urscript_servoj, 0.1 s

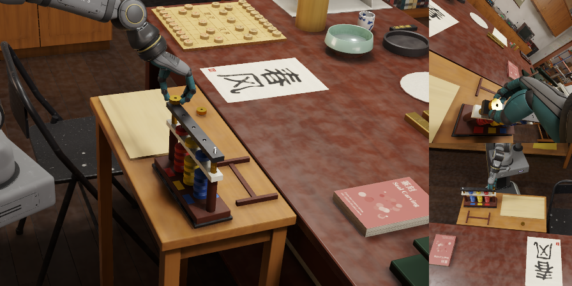R joints 21 -3 0 115 -24 37 40, 439 -179 190, -1 2 -100, 69 -72 -2, 20, tips 13 23 104, 20 55 105, 5 56 105. Torso joints 461. Base. Camera -472 -1236 944, 60 60 -53, 74 -67 6
servoj([0.3653, -0.0572, -0.0029, 2.0109, -0.4188, 0.6505, 0.7058])
rq_move(190)
set_thumb([0.013, 0.023, 0.104])
set_index([0.020, 0.055, 0.105])
set_middle([0.005, 0.056, 0.105])
set_torso([0.461])
set_base([0.000, 0.000, 0.0000])

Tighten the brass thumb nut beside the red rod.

servoj([0.3319, 0.0297, 0.0789, 1.9163, -0.6690, 0.9268, 1.3201])
rq_move(237)
set_thumb([0.015, 0.037, 0.100])
set_index([0.019, 0.048, 0.104])
set_middle([0.005, 0.049, 0.103])
set_base([0.000, 0.000, -0.0001])
